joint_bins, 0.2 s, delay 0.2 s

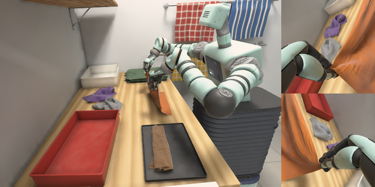R joints 77 70 -38 130 93 -90 68, 514 -139 929, 13 0 -99, 83 55 11, 0, tips 12 38 105, 19 43 106, 3 35 103. L joints 79 66 -39 132 91 -99 81, 506 121 927, 14 0 -99, -87 47 -12, 0, tips 11 -33 105, 14 -43 105, 3 -40 106. Torso joints 121. Base. Camera 597 877 1258, -3 -90 -43, -100 5 -5

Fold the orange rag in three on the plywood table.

123 122 126 119 119 133 119 0 128 128 128 128 128 128 128 128 128 122 122 126 119 117 135 118 0 128 128 128 128 128 128 128 128 128 128 128 128 128
